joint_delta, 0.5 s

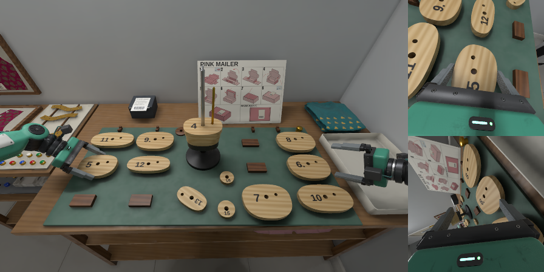R joints 36 95 -63 108 -17 26 -2, 519 -455 909, 62 61 -49, -34 -36 -87, 110. L joints 81 71 -105 84 139 -64 85, 553 414 839, 0 -71 -71, -100 -4 4, 101. Torso joints 602. Base. Head 0 44. Camera 136 0 1397, 72 0 -69, 0 -100 0

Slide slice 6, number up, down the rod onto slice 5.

R500499499499501500498500 L591522500570476472601490 T501 B500500500 E501500
